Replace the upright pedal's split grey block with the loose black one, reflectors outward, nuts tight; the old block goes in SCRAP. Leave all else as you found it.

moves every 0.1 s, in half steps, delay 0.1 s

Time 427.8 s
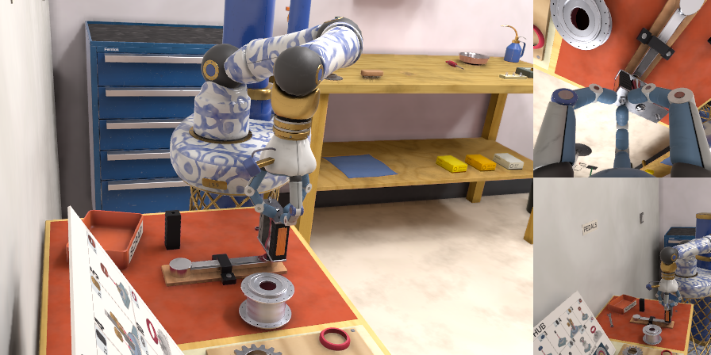C523 R515611466500600500468500595016t500484633i514508632m486508633e540547543

R500500500500498500500t500505500i496498500m505497500
R500500500t500505500i496498500m505497500
Ri496498500m505498500
Rt500500499i496498500m500500499
Rt500503497i495497496m506497495
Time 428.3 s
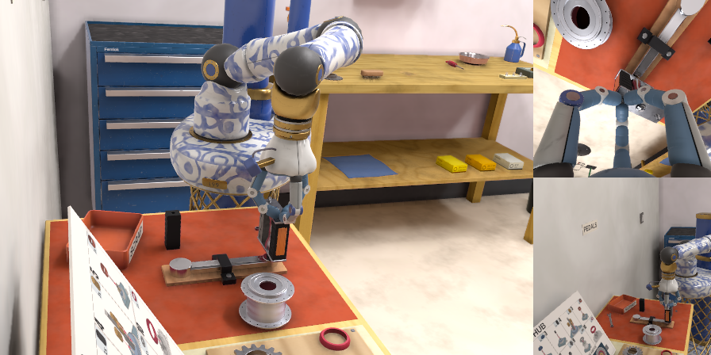C523 R515610466500600500467500595005t500490633i510506633m491505634e540546544

R500502500500490500500
R500500500500478500500
R500500500500458500500
R499500498500440500500i496498497
R499500498500430500500t500504498m506496496
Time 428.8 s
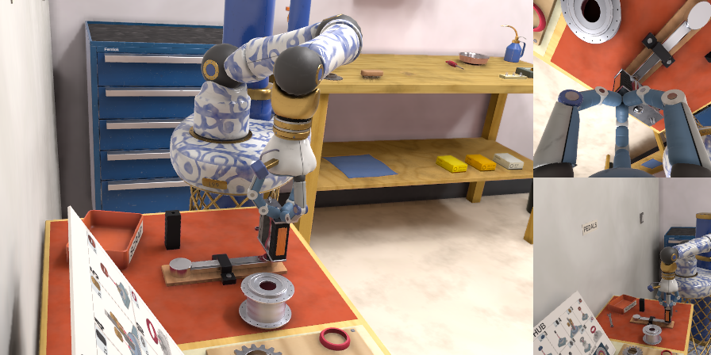C523 R515610466500600500448500585004t500490632i509505632m491505633e540545544

R499500498500424500500i495497496m507496495
R499500498500414500500t500505498i494497496m508495495
R499500498500402500500t500505497i493496495m508494494
R499500498500396500500i493496494m509494493
R497502499500394500500t500506496i492495494m510493492
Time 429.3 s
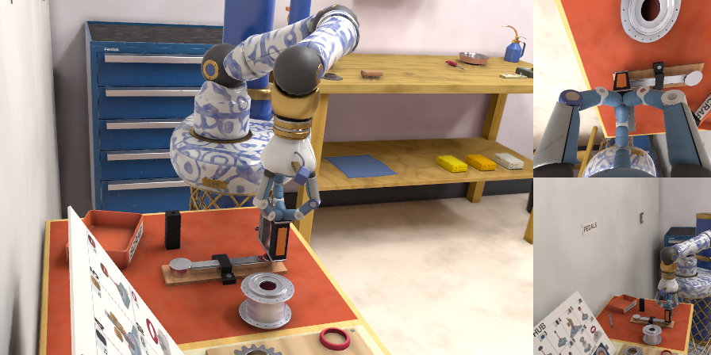C523 R515610466500600500403500523004t500491632i509505632m491505633e537541544

R499502498500394500500i492495493m511493492
R499502498500394500500t500508495i491495492m511493491
R499502498500392500500
R499502498501394502500i489494491m512492490
R499502498501394502500t500509494m513492489
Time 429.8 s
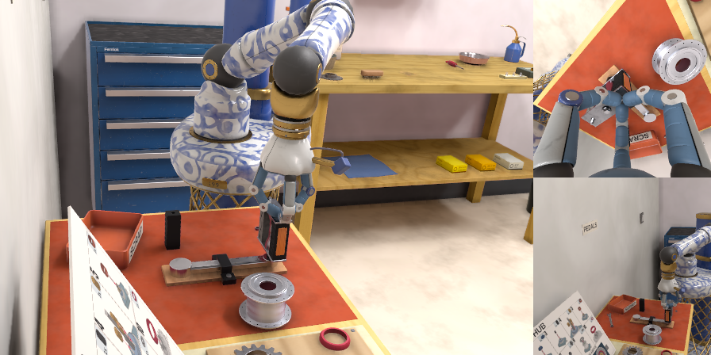C523 R515610466500600500426500433004t500490632i509505632m491505633e534535544

R499502498500394500500
R499502498500394500500t500510493i487493490m514491488
R499502498500394500500
R499502498500394500500t500511492i486492488m515490486
R499502498500394500500
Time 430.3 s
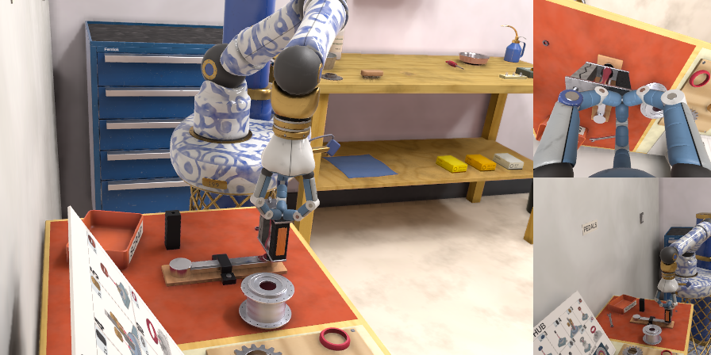C523 R515610467500600500512500401004t500490632i509505632m491505633e529530545

R499502498501394502500t500512492i485492487m517489485
R499502498501396502500
R499502498500394500500t500513491i484491486m518489484e487490499
R499502498500394500500t500513490i483491485m518488483
R499502498501394502500e498500501
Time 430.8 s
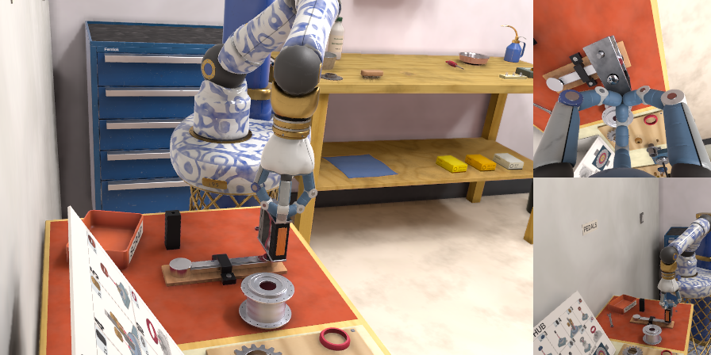C523 R515610467500600500589500454004t500490632i509505632m491505633e525526544

R500502500501394502500t500514489i482490483m519488481e506504501
R500502500500392500500e503502501
R500502500500396500500t500512492i485492487m516490486e503502501
R500502500501410502500t500504497i494497496m506496496
R500502500501432502500t500499500i501500500m499500500
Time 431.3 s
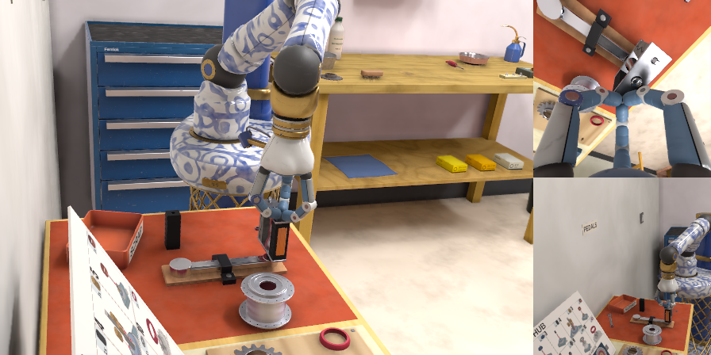C523 R515610466500600500589500545004t500491632i509505632m491505633e524525545

R500502500500462500500t500498500i501501500m499501500
Rt500497500i502501500m498501500
Rt500497500i503502500m497502500
Rt500496500i505503500m496503500
Ri503502500m496502500
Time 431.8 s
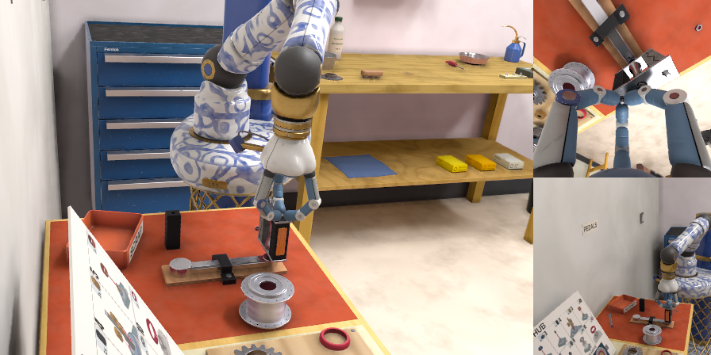C523 R515611466500600500576500565009t500487632i511506632m489506633e523525544

R500500500500508500500
R500500500500546500500t500499500m499500500
R500500500500588500500
R501500502499610498500
R500500500499616498500
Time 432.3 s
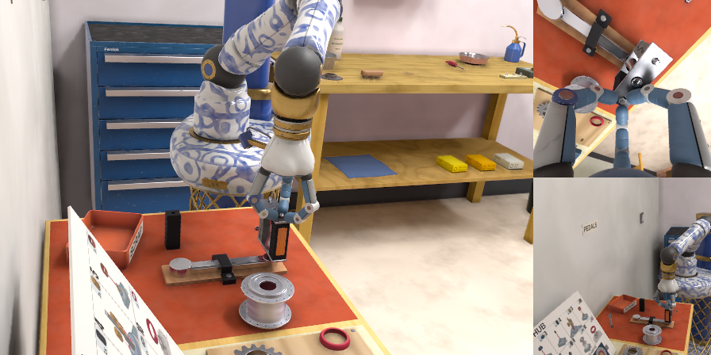C523 R515611466500600500596500528015t500485632i513508632m486508633e526526544

R500500500500614500500
R500500500500614500500
R500500500499614498500
R500500500499616498500
R500500500501616497500
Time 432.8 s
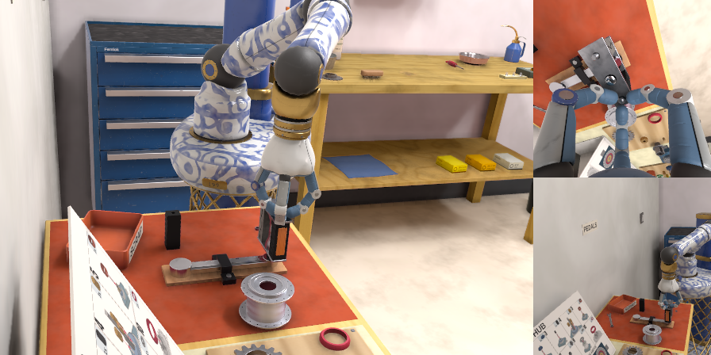C523 R515611466500600500572500431015t500485632i513508632m486508633e532532545

R500500500500614500500
R498500501500614500500
R500500500499614498500
R500500500499614498500
R500500500499614498500
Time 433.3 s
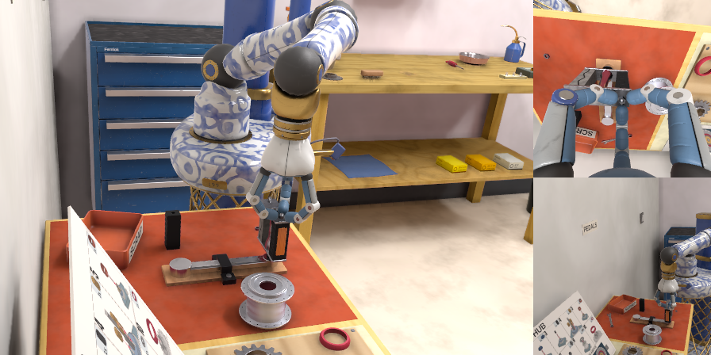C523 R515611466500600500477500403015t500485632i513508632m486508633e536539545

R500500500500616500500
R498500501500616500500
R500500500499616498500
R500498500499614498500
R498500501499614498500
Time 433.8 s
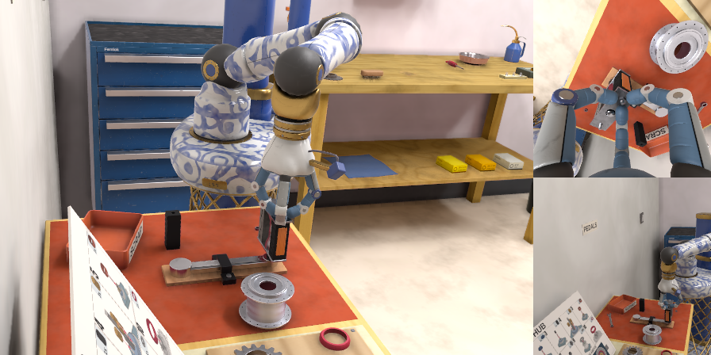C523 R515611466500600500404500472015t500485632i513508632m486508633e539544544

R500500500499614498500
R500500500500616500500e503510498
R500500500500614500500t500502501i498499501m503499500
R498500501500614500500t500505501i496498501m505498500
R500500500499610498500t500505500i496498500e497492499
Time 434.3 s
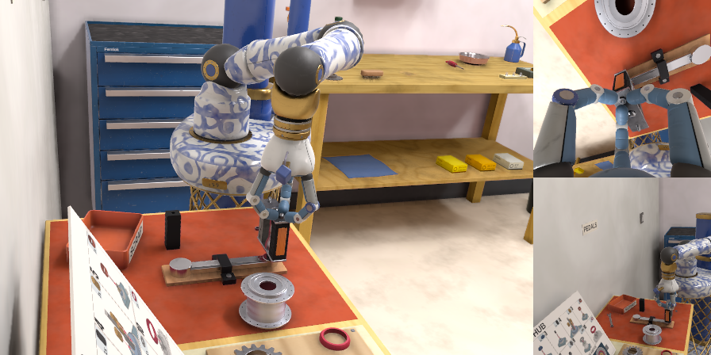C523 R515611466500600500427500568013t500486633i513507633m487507633e541548544

R502500499499594498500t500505500i495497500m505497500
R500500500500570500500t500499500i499500500m502498500
R500500500500536500500t500502498i496498497m503498497
R500500500500500500500t500504496i493496494m506496494
R500500500500450500500t500507495i491495492m508495492
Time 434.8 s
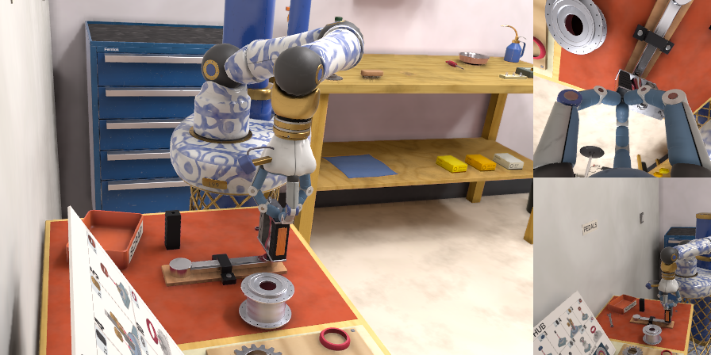C523 R515611466500600500480500598005t500489632i510505633m491505633e541548544

R500500500501410502500t500503498i495497496m505497496
R500500500501390502500t500504498i494497496m505496496
R499500498500386500500i493497496m506496496
R499500498500386500500t500505497i492496495m507496495
R499500498500386500500i492496494m508495494
